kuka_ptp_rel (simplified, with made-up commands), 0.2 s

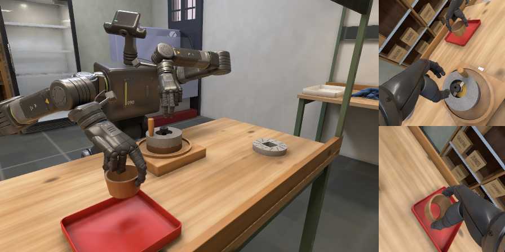R joints 84 60 -57 85 82 -72 -3, 599 -356 106, 0 0 -100, 91 42 0, 77, tips 15 0 126, 24 91 126, 6 92 125, -10 43 56, -22 42 51. L joints 115 13 -81 113 73 -87 76, 418 -79 181, 0 0 -100, -91 42 0, 40, tips 15 -19 124, 24 -74 125, 6 -75 126, -10 -40 66, -21 -39 59. Torso joints 178. Base. Camera 1059 -586 394, -68 66 -31, 70 72 1

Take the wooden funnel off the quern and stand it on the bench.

R: PTP_REL {A1 -0.38, A2 0.51, A3 0.03, A4 1.22, A5 -0.10, A6 0.20, A7 0.76}
R: GRIP(61.1)
